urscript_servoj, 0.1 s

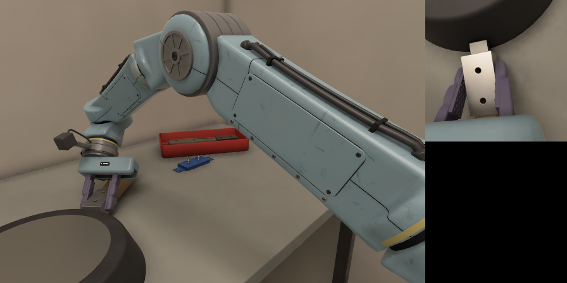R joints -1 56 -1 63 -110 -114 -101, 632 109 26, -46 52 -72, 75 66 0, 33. Torso joints 431. Camera 140 272 293, 68 -67 -31, -70 -71 -1
servoj([-0.0235, 0.9827, -0.0199, 1.0911, -1.9135, -1.9974, -1.7590])
rq_move(136)
set_torso([0.431])

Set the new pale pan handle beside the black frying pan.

servoj([-0.0246, 0.9852, -0.0230, 1.0934, -1.9164, -1.9912, -1.7666])
rq_move(253)
